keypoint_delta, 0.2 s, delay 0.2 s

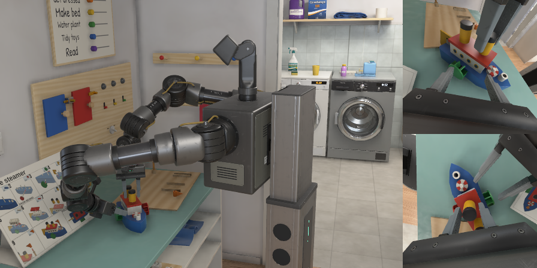R -286 673 1617, 0 100 0, -98 0 -18, 40. L -342 723 1578, 51 53 67, 80 0 -60, 72. Base. Camera 792, -1 26 97, 100 2 0

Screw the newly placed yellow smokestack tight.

R500499500456501503544501497 L500500500 B500500500
